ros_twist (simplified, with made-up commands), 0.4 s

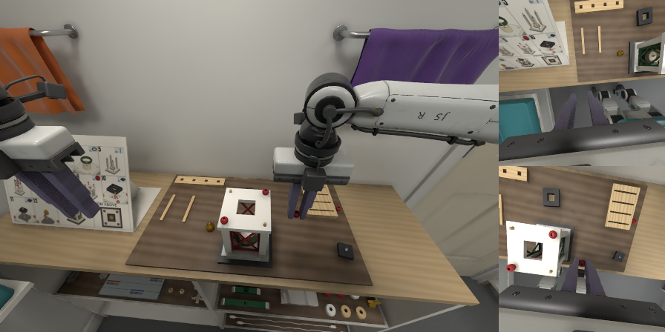R 405 -84 1031, 0 -1 -100, 0 -100 1, 16. L 333 344 1096, 0 0 -100, 6 -100 0, 28. Base. Head 4 40. Camera 155 7 1376, 76 6 -64, 8 -100 0

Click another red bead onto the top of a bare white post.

right_twist: {linear: {x: -0.073, y: 0.153, z: 0.081}, angular: {x: 0.00, y: 0.00, z: 0.00}}
right_gripper: {position: 0.008}
left_twist: {linear: {x: 0.000, y: 0.000, z: 0.000}, angular: {x: 0.00, y: 0.00, z: 0.00}}
left_gripper: {position: 0.028}
cmd_vel: {linear: {x: 0.000, y: 0.000}, angular: {z: 0.000}}
head: {pan: 0.00, tilt: 0.00}
